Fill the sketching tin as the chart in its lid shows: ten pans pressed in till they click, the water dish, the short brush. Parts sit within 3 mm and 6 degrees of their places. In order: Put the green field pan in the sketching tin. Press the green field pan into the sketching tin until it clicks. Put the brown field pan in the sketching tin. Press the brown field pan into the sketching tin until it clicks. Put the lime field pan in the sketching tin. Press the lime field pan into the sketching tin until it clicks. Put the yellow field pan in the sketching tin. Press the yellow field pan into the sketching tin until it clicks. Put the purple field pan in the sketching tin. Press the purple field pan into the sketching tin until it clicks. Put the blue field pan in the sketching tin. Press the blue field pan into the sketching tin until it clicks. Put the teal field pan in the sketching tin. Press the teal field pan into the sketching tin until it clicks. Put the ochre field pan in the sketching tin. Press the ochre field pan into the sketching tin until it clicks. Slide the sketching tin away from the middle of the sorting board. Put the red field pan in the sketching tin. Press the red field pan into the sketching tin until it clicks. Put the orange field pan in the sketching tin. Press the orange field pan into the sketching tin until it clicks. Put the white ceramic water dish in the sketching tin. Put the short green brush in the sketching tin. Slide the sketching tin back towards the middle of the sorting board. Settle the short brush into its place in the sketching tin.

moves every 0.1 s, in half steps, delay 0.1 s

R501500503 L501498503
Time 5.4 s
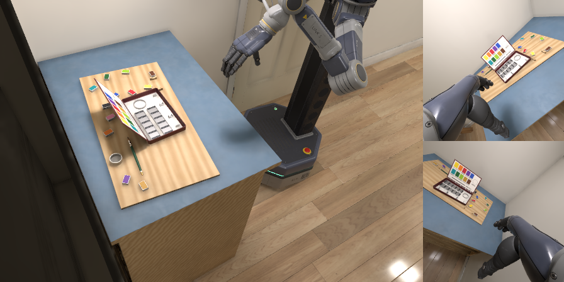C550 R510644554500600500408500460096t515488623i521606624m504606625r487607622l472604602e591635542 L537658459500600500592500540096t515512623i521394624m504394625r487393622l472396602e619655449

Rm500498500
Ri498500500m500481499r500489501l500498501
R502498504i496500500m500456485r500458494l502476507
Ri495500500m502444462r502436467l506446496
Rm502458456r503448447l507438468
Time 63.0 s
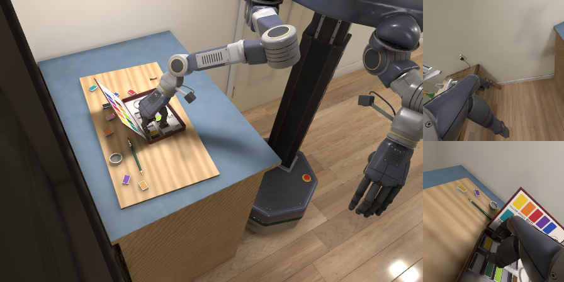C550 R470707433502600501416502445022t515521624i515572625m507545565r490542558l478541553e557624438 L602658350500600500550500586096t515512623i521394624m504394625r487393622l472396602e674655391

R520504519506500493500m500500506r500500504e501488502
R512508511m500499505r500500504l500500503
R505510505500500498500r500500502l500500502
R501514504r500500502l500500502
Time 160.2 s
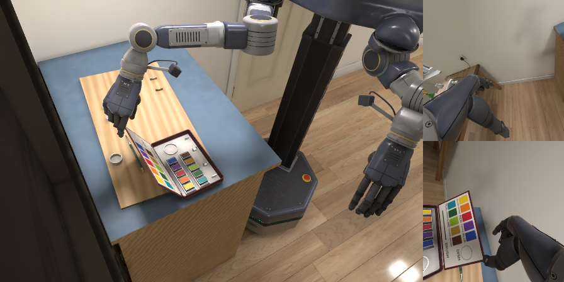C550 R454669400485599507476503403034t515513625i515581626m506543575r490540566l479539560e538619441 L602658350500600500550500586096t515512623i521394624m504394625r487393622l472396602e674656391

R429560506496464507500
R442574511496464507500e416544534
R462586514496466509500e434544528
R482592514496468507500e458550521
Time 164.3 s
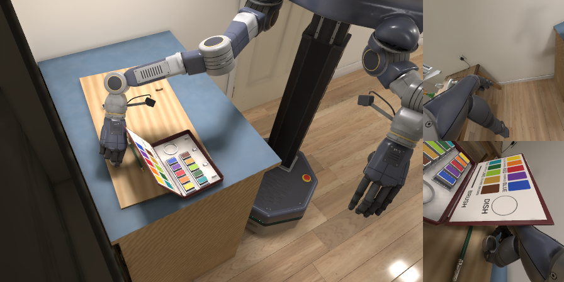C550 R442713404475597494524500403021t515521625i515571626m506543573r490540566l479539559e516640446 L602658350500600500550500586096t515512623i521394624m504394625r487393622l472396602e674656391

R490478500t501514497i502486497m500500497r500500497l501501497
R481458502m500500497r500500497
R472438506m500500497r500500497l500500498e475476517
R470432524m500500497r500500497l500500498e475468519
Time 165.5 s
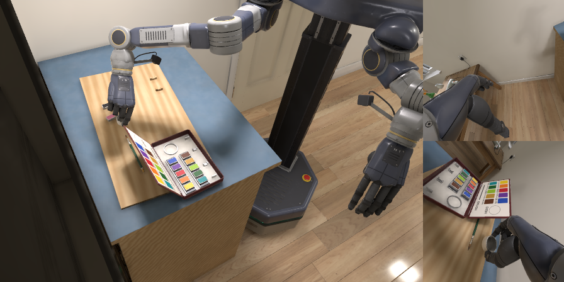C550 R448691428474596492529500404020t515522624i516571626m506544564r490541556l478542551e522623445 L602658351500600500550500586096t515512623i521394624m504394625r487393622l472396602e674655391

R601512481500494498500e584490477
R595522471500494498500e581498480
R590534466500492498500e574506484
R577544469500494500500e562514488
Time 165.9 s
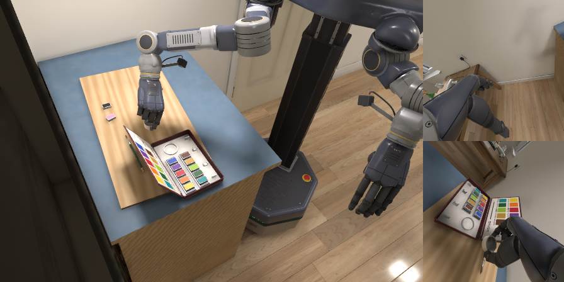C550 R470693424475596491534500406021t515522624i516571626m506545563r490543556l478542551e540620440 L602658350500600500550500586096t515512623i521394624m504394625r487393622l472396602e674655391

R557550476502496500500e545522490
R534546485e522522493
R518536494
R506526499
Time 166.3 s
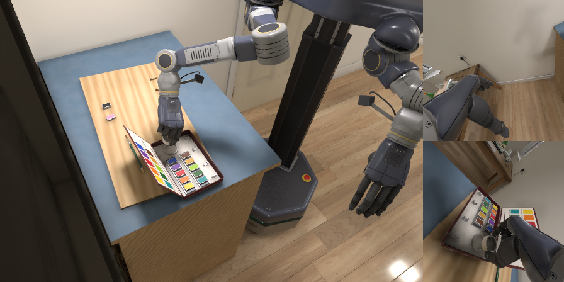C550 R483704418476597491537501407021t515522624i516571626m506545563r490543556l478542551e551624438 L602658350500600500550500586096t515512623i521394624m504394625r487393622l472396602e674655391

R502516500
R500508502
R500502502
hold
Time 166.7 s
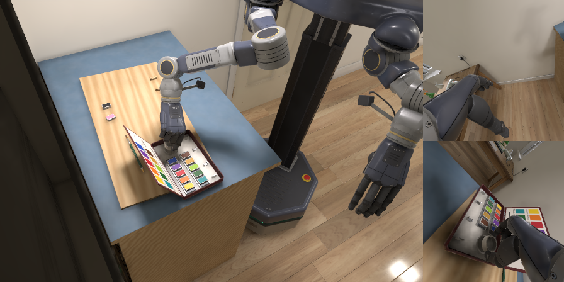C550 R484707418476597491537501407021t515522624i516571626m506545563r490543556l478542551e551626437 L602658350500600500550500586096t515512623i521394624m504394625r487393622l472396602e674655391

hold
R501506502
R500514502
R500516502
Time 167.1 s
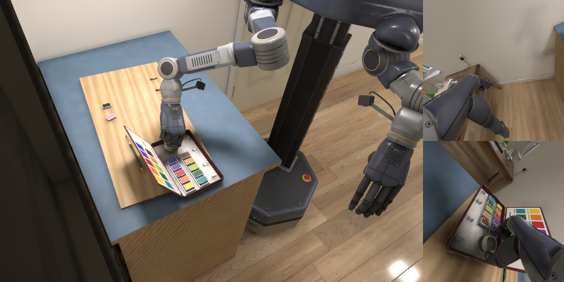C550 R484708418476597491537500407021t515522624i516571626m506545563r490543556l478542551e551626437 L602658350500600500550500586096t515512623i521394624m504394625r487393622l472396602e674655391

R500514502
R500510502498500500500
R500506502
R501504502t502513497i501486497
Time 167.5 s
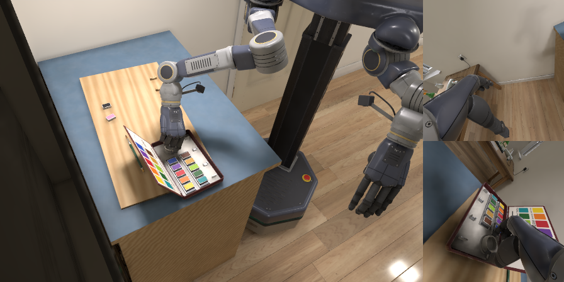C550 R484711417476597490537500407021t515522624i516571626m506545563r490543556l478542551e550628437 L602658350500600500550500586096t515512623i521394624m504394625r487393622l472396602e674655391

hold
R499502504
R499500504
hold
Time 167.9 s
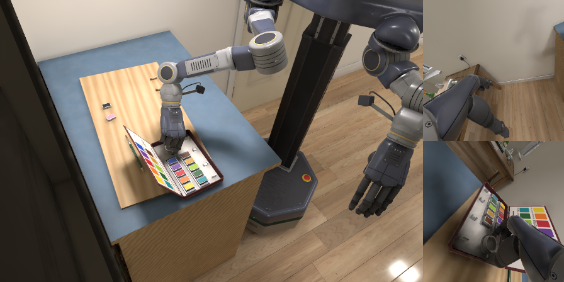C550 R484712418476597490537500407021t516522624i515571625m506545563r490543556l478542551e550629437 L602658350500600500550500586096t515512623i521394624m504394625r487393622l472396602e674655391

hold
R500496502t501510498i501490498
R500494502t500503499i500496499e498492501
R500492502t500499500i500501500
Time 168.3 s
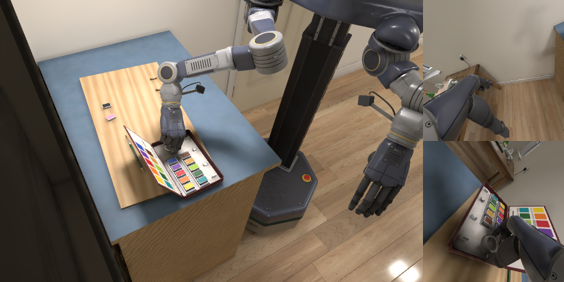C550 R484711417476597490537500407021t516522624i515571625m506545563r490543556l478542551e550629437 L602658350500600500550500586096t515512623i521394624m504394625r487393622l472396602e674655391

R500488502t500498500i500502500
R500482502t500497500i500503500
R500474502t500496500i500504500
R500460502t500494500i501507500m500499505r500498504l500499504
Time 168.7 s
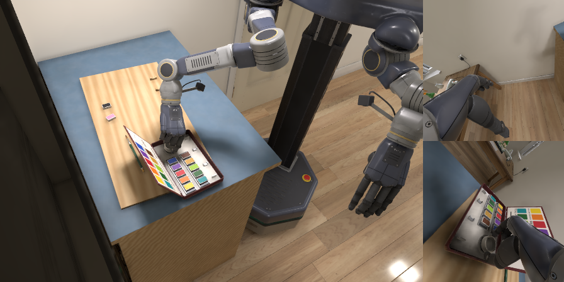C550 R484708417476596490537500407025t515519624i514574625m506545563r490543556l478542551e550627437 L602658350500600500550500586096t515512623i521394624m504394625r487393622l472396602e674655391

R501448502t500496500m500500506r500499504l500499503e509470506
R501444502i500503500m500500506r500498507l501498506e508464508
R500446502m500500506l500500503e508470508
R500458502m500499505r500500504l500500503e507480506
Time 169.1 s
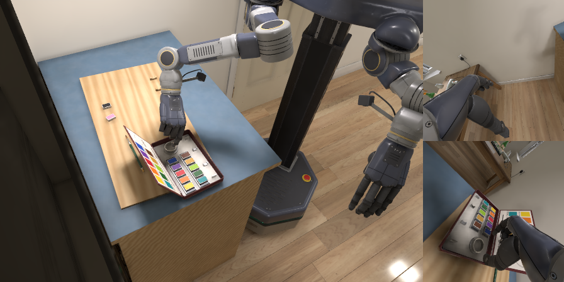C550 R484697417476596490537500407033t515515624i515580625m506545569r490541561l478540555e552621439 L602658350500600500550500586096t515512623i521394624m504394625r487393622l472396602e674655391

R499472504m500499504r500500502l500500502e503488503
R499486504r500500502
R500496502m500500501
Rr500500502l500500501
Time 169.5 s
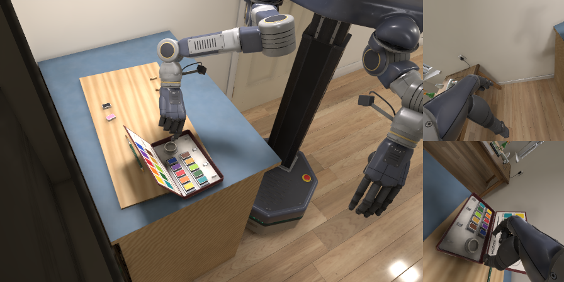C550 R484692418476597490537500407032t515514624i515579625m506543574r490541565l478540558e553617440 L602658350500600500550500586096t515512623i521394624m504394625r487393622l472396602e674655391

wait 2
Rl501499501
Rt500499500i500501500
Rt500494501i500508501
Rt500484501i500517500
Rt500478499i501520499
Rt500480498i501518497
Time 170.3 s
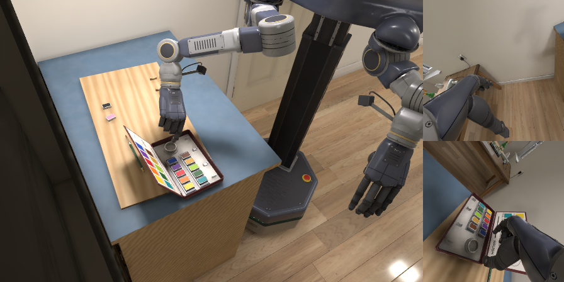C550 R484692417476597490537500407043t515508625i515588626m506544574r490541566l479539560e553617440 L602658350500600500550500586096t515512623i521394624m504394625r487393622l472396602e674655391

hold
Ri500505499
hold
hold
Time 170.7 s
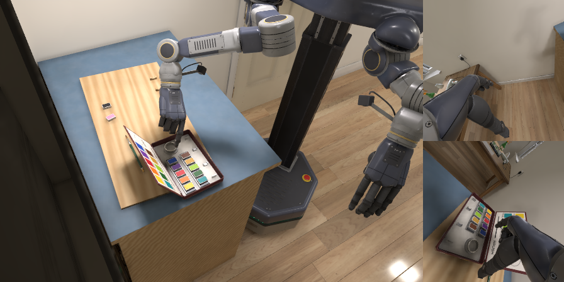C550 R484692417476597490537500407072t515488623i515606624m506544574r490541566l479539560e553617440 L602658350500600500550500586096t515512623i521394624m504394625r487393622l472396602e674655391

hold
Re501514496
Re509538490
Re511554486
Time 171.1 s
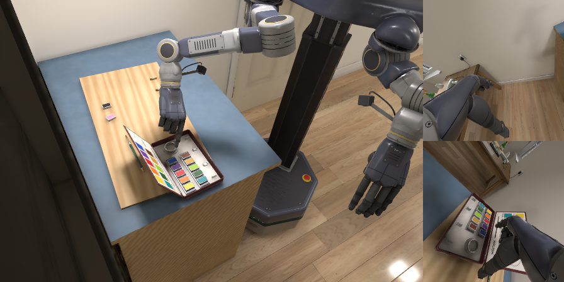C550 R484692417476597490537500407072t515488623i515606624m506544574r490541566l479539560e554618439 L602658350500600500550500586096t515512623i521394624m504394625r487393622l472396602e674655391

Re509558488
R500498502e504558491
R500484502500506498500e512540495
R500468502501514496500
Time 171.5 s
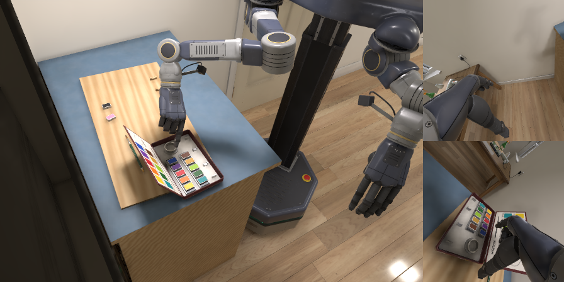C550 R484692417476597490537500407072t515488623i515606624m506544574r490541566l479539560e556630437 L602658350500600500550500586096t515512623i521394624m504394625r487393622l472396602e674655391

R500462500501522494500
R500462498502530492500
R506464493502534490500
R511470488501534488500
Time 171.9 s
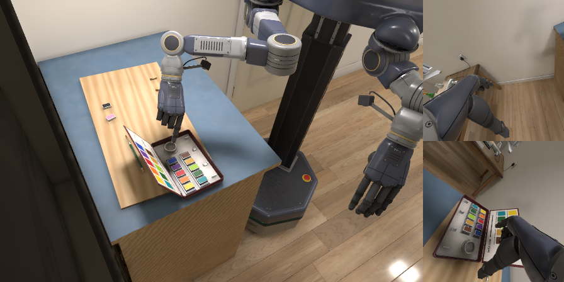C550 R484685417479598495522500402072t515488623i515606624m506544574r490541566l479539560e560629437 L602658350500600500550500586096t515512623i521394624m504394625r487393622l472396602e674655391

R514492483500534490500
R515514481500536490500e536504504
R517526481500536490500e532506505
R517528481498536489500
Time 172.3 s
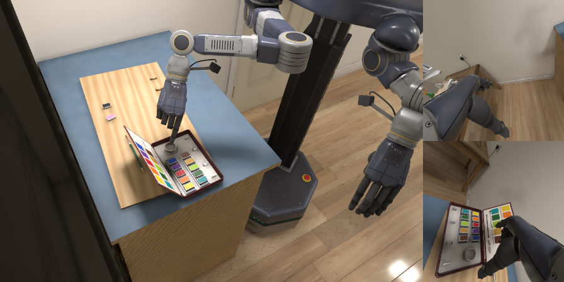C550 R487683413487599501495500400072t515488623i515606624m506544574r490541566l479539560e567628438 L602658350500600500550500586096t515512623i521394624m504394625r487393622l472396602e674655391

R515522479498534491500
R516514475496534491500
R517510471496534491500
R515510471496530491500
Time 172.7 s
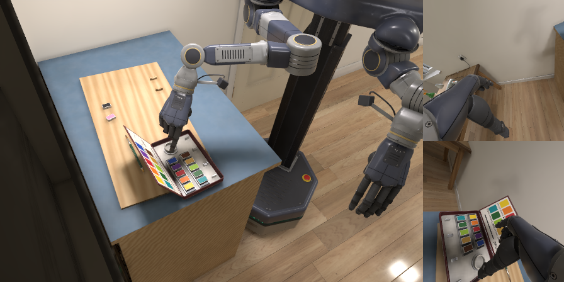C550 R491688408495600502469500405072t515488623i515606624m506544574r490541566l479539560e574630440 L602658350500600500550500586096t515512623i521394624m504394625r487393622l472396602e674655391

R513516470497520493500e516508504
R513520472499510498500e510508502
R508514485
R500504498500502500500
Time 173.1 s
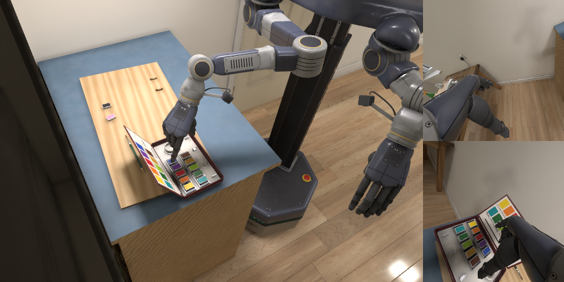C550 R495691401500600500454500411072t515488623i515606624m506544574r490541566l479539560e579632441 L602658350500600500550500586096t515512623i521394624m504394625r487393622l472396602e674655391

R500498502
hold
R499498506t500504501i500496501
R493494521t500511501i500489501
